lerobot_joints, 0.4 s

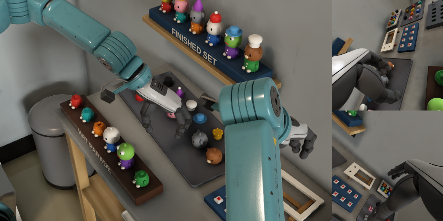R joints 95 54 -58 108 65 -91 46, 570 -274 250, 0 0 -100, 100 0 0, 96, tips 15 -12 123, 21 106 124, 4 106 125. L joints 108 29 -102 103 70 -49 41, 542 24 111, -1 0 -100, -73 69 0, 51, tips 15 -13 124, 24 -79 125, 6 -80 126. Torso joints 215. Base. Camera 120 -591 832, 43 61 -66, 82 -57 0
{"right_j1.pos": 95.1, "right_j2.pos": 54.2, "right_j3.pos": -58.4, "right_j4.pos": 107.5, "right_j5.pos": 65.1, "right_j6.pos": -91.3, "right_j7.pos": 46.0, "right_grip.pos": 100, "right_thumb_x.pos": 15.0, "right_thumb_y.pos": -12.0, "right_thumb_z.pos": 123.1, "right_index_x.pos": 21.2, "right_index_y.pos": 105.6, "right_index_z.pos": 124.3, "right_middle_x.pos": 4.0, "right_middle_y.pos": 106.3, "right_middle_z.pos": 125.3, "left_j1.pos": 108.1, "left_j2.pos": 28.9, "left_j3.pos": -102.2, "left_j4.pos": 103.3, "left_j5.pos": 69.8, "left_j6.pos": -49.2, "left_j7.pos": 40.7, "left_grip.pos": 54, "left_thumb_x.pos": 14.9, "left_thumb_y.pos": -13.3, "left_thumb_z.pos": 123.8, "left_index_x.pos": 23.6, "left_index_y.pos": -79.5, "left_index_z.pos": 125.2, "left_middle_x.pos": 6.4, "left_middle_y.pos": -80.1, "left_middle_z.pos": 125.6, "t1.pos": 214.7, "forward.pos": 0.0, "left.pos": 0.0, "turn_left.pos": 0.0}

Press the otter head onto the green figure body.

{"right_j1.pos": 95.0, "right_j2.pos": 54.2, "right_j3.pos": -58.4, "right_j4.pos": 107.5, "right_j5.pos": 65.1, "right_j6.pos": -91.2, "right_j7.pos": 46.0, "right_grip.pos": 100, "right_thumb_x.pos": 15.0, "right_thumb_y.pos": -12.0, "right_thumb_z.pos": 123.1, "right_index_x.pos": 21.2, "right_index_y.pos": 105.6, "right_index_z.pos": 124.3, "right_middle_x.pos": 4.0, "right_middle_y.pos": 106.3, "right_middle_z.pos": 125.3, "left_j1.pos": 102.5, "left_j2.pos": 13.6, "left_j3.pos": -101.6, "left_j4.pos": 78.1, "left_j5.pos": 72.9, "left_j6.pos": -46.1, "left_j7.pos": 33.1, "left_grip.pos": 54, "left_thumb_x.pos": 15.0, "left_thumb_y.pos": -13.4, "left_thumb_z.pos": 123.8, "left_index_x.pos": 23.7, "left_index_y.pos": -79.7, "left_index_z.pos": 125.9, "left_middle_x.pos": 6.4, "left_middle_y.pos": -80.0, "left_middle_z.pos": 125.6, "t1.pos": 214.7, "forward.pos": 0.0, "left.pos": 0.0, "turn_left.pos": 0.0}
